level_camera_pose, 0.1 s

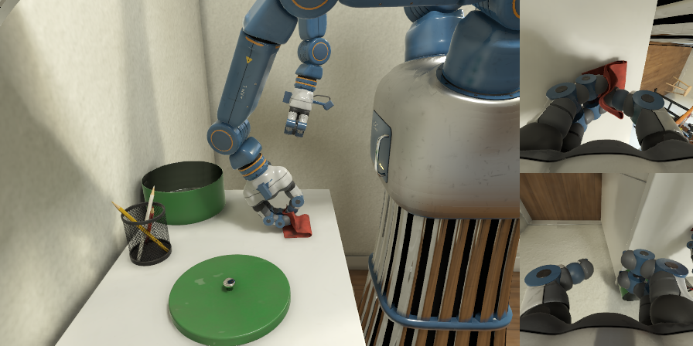R 82 288 987, -27 95 -15, -5 -17 -98, 30, tips 0 -27 108, 15 26 110, -16 26 110. L 42 388 690, 52 85 -3, 85 -52 -5, 0, tips 0 8 109, 16 -8 112, -16 -7 111. Camera 424, -2 39 92, 100 4 0
R521572497473595485495483402030t500500500i500500500m500500500 L511597423552585497585448495000t500500500i500500500m500500500

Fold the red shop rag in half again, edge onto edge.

Rt500501500m500499500 L511597422t500503498i499497499m501497498
